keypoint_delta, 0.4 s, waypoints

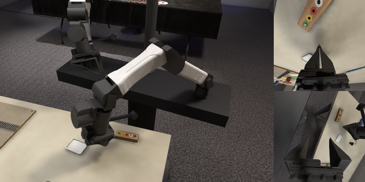R -137 498 783, 23 92 -32, 0 -33 -94, 67. L -94 649 523, -22 98 -4, 55 9 -83, 3. Camera 679, 2 61 79, 100 -3 0

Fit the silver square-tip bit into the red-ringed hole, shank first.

R500505479486496470541489517 L517476488488499541484492524
